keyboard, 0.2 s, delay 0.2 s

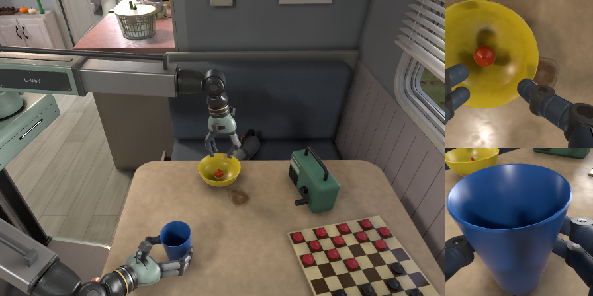R -121 691 450, 60 34 73, 77 0 -64, 59, tips 0 -42 145, 12 35 146, -12 33 146. L 12 631 751, 15 98 -9, 86 -18 -48, 44, tips 0 7 144, 12 -54 147, -12 -55 147. Camera 760, -1 63 78, 100 1 0

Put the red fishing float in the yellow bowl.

R> x15
